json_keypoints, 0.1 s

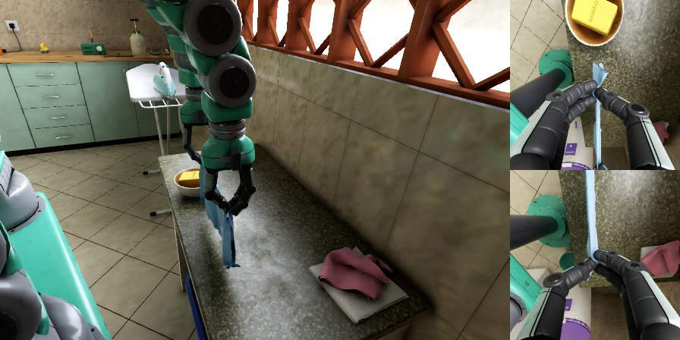R 402 -156 190, 3 -1 -100, 94 -33 3, 0, tips 0 -5 145, 12 6 147, -12 6 147. L 477 60 191, -1 0 -100, 91 -42 -1, 0, tips 0 8 145, 12 -5 147, -12 -4 147. Camera 130 -509 511, 60 64 -48, 74 -67 4
{"right": {"points": [399.2, -155.6, 310.2, 393.0, -153.1, 190.0, 411.8, -159.8, 190.5], "thumb": [0.0, -5.4, 145.1], "index": [11.5, 5.8, 146.9], "middle": [-11.5, 6.0, 147.3]}, "left": {"points": [478.7, 59.4, 310.7, 486.3, 55.4, 190.6, 468.2, 63.8, 190.8], "thumb": [0.0, 7.7, 145.1], "index": [11.5, -4.6, 147.4], "middle": [-11.5, -3.7, 146.6]}}

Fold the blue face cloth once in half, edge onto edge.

{"right": {"points": [359.5, -142.7, 312.3, 351.3, -140.3, 192.2, 370.5, -146.9, 192.5], "thumb": [0.0, 5.8, 139.6], "index": [11.5, -3.7, 142.5], "middle": [-11.5, -4.6, 142.6]}, "left": {"points": [437.1, 73.1, 312.1, 444.7, 69.2, 192.0, 426.6, 77.7, 192.3], "thumb": [0.0, -3.2, 140.3], "index": [11.5, 6.3, 142.6], "middle": [-11.5, 4.8, 142.3]}}
